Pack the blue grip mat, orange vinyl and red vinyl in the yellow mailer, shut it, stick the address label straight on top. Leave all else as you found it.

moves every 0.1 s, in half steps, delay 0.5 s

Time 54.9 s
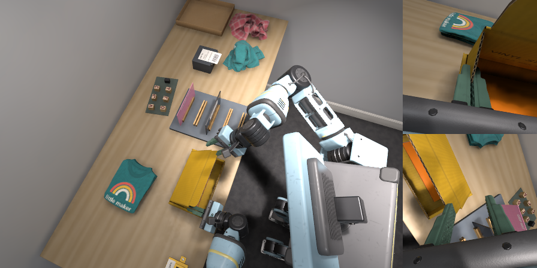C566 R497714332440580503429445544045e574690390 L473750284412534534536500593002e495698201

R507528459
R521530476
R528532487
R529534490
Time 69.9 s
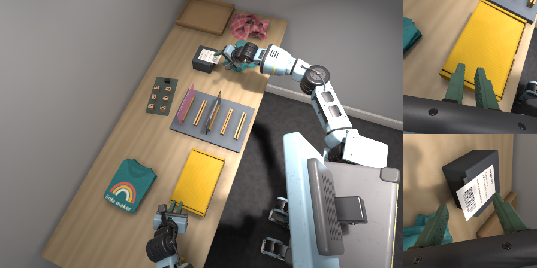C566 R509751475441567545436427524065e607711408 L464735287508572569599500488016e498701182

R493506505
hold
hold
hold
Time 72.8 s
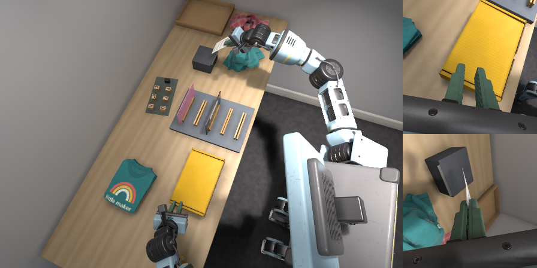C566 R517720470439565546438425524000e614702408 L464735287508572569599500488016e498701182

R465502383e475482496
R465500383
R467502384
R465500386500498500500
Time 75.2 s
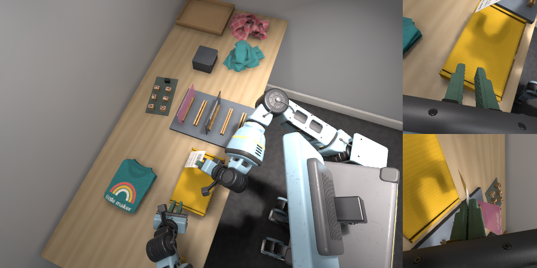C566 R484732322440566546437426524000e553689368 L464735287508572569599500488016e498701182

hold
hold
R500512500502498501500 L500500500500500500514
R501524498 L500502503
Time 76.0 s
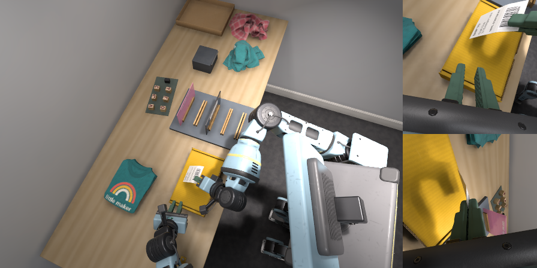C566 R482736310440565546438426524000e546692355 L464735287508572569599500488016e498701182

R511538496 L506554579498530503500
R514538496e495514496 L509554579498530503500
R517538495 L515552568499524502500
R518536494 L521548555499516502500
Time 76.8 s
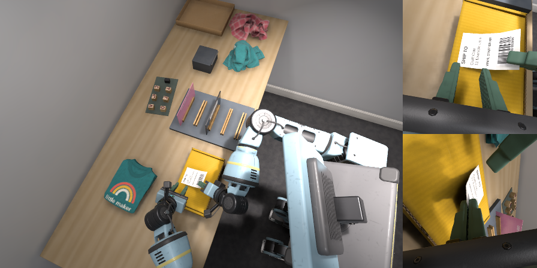C566 R485753309440565546438425523000e544700354 L466750308525574563592502461030e493709205

R501500498 L506510505
hold
hold
hold
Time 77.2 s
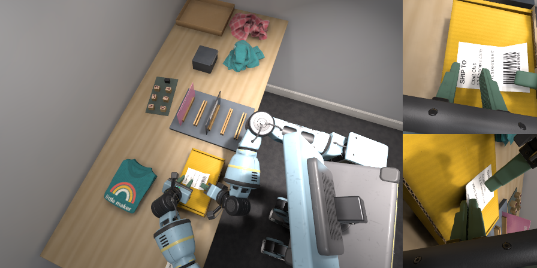C566 R488759308439565546438425523000e544703353 L471758316528575560590502456030e494713215

L500502500
L500504500
L500506500
L500508500
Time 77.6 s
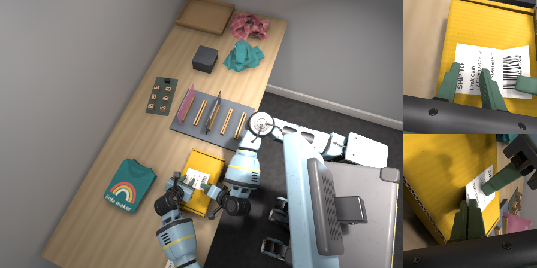C566 R488759308440565546438425523000e543703353 L472760317528574561590502456030e494715216

L500510500500500500500
R500500500
hold
hold
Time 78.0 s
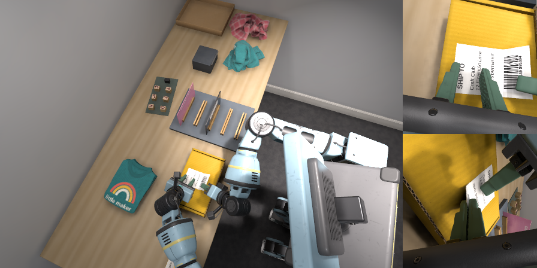C566 R488759308440565546438425523000e543703353 L472760317528574561590502456030e494715216

R500500500500500500514
hold
hold
hold
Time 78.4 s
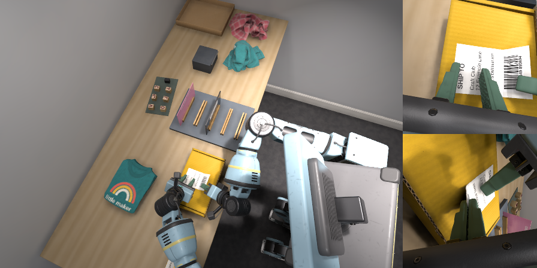C566 R488759308440565546438425523000e543703353 L472760317527574561590503456030e494715215

R504498498
R507498498 L500512500
R514498496
R523496493
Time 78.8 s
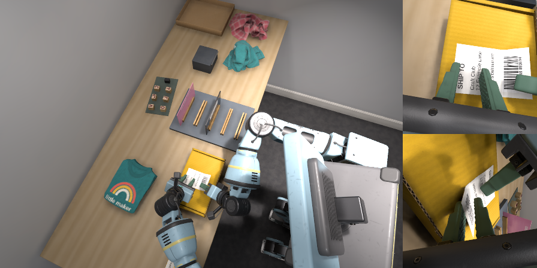C566 R488759308439565546438425523014e543703353 L472760317528574562590503456030e494715215

R532488495496496499500
R539476503488492498500
R541462512484488498500 L500506500
R542448518482484496500 L500496500
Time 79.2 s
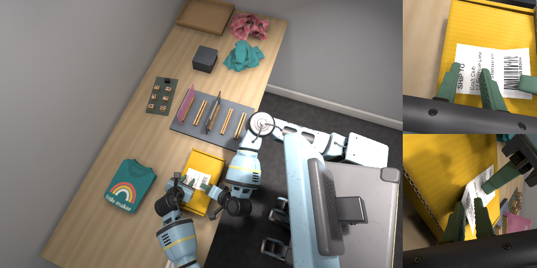C566 R489759307439565546438425523014e544703353 L472760317527574562590503456030e494715215

R539440521482486496500 L518490494
R531434525485490496500 L551492481
R524438521491492498500 L557504476
R513452516 L531516486
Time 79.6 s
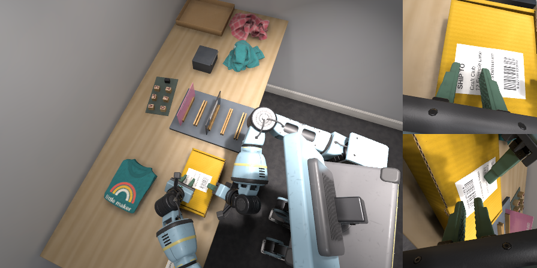C566 R497755307438567540436427525014e545701357 L472760317527574562590503456030e494715215

R504474511 L507518498
R498490506 L500512500
hold
hold
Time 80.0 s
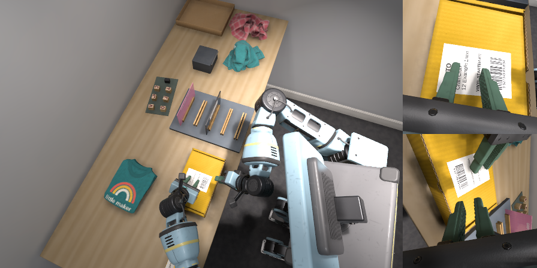C566 R505741312436573526432431527014e554696371 L479759315528574561590502456030e493714211

hold
hold
hold
hold
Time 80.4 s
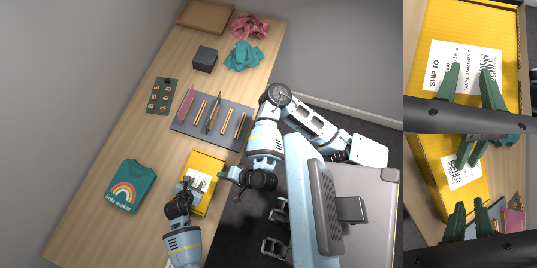C566 R506736313436573525432431526014e558692375 L481761314527574562590503456030e493714208

hold
R498498509498500499540 L500502500
R499496514498500499540 L498490499
R501490524500500500539 L495466493
R505486532 L489444481
R505480545 L484438459
R503478554e545488540 L478442441
R505476558 L470444425e505474445
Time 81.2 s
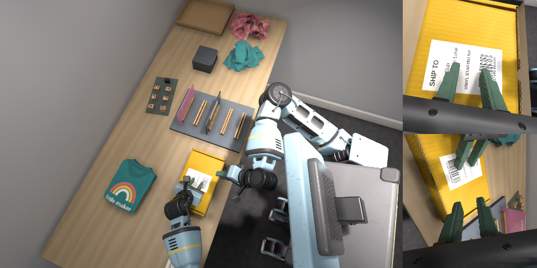C566 R506736314436573524432432527028e558692375 L481761313528574561590503456030e493714208

R508476555 L466448417e509476441
R506480548 L466452417e509480446
R503484538 L470458428e510482455
R502488527 L478468447e509486466
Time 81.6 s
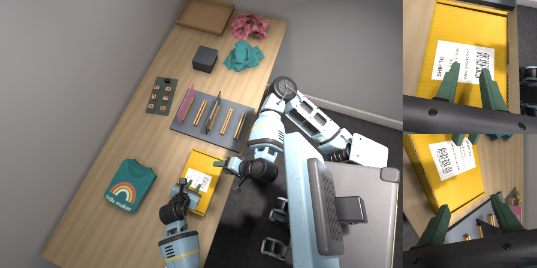C566 R506732322436573524432432526060e563692381 L478749307527574561590502457030e493709204

R501492518 L486480466e506492479
L494492482e502500494
L497496495
R500502500
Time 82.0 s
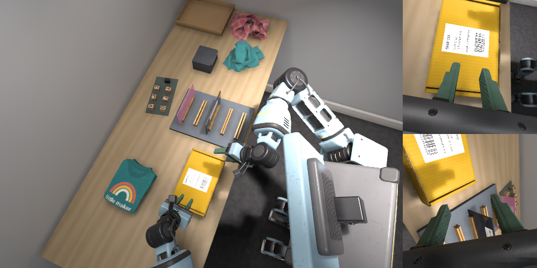C566 R507728333436573524432432526060e573690390 L472738290528574561590502456030e495705191

hold
hold
hold
L502500501
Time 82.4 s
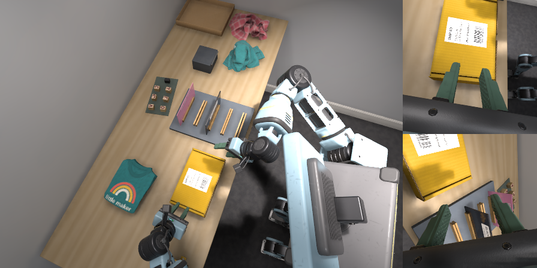C566 R508726337436573524432431526060e577690392 L469734284528574561590502456030e497703186

R501498498
hold
hold
hold
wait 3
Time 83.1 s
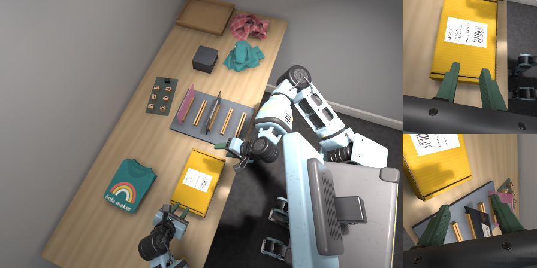C566 R508726336436573524432432526060e577690392 L469734284528574561590502456030e497703186

hold
hold
hold
hold
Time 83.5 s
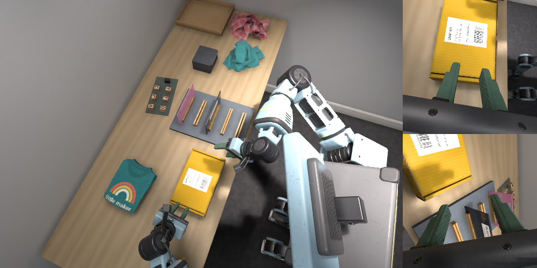C566 R508726336436573524432432526060e577690392 L469734284528574561590502456030e497703186

hold
hold
hold
hold
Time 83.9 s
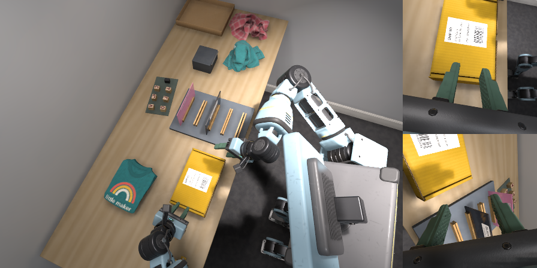C566 R508726336436573524432432526060e577690392 L469734284528574561590502456030e497703186

done
